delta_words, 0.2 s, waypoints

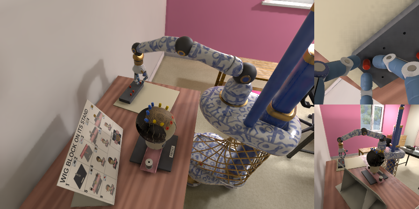R -108 766 986, 1 100 -1, -100 1 5, 22, tips 0 -19 146, 16 9 146, -17 10 146. Base. Camera 823, 2 71 70, 100 -2 0

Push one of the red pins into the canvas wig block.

R down 4 tipaway 0 open 1i500500500m500500500 B500500500
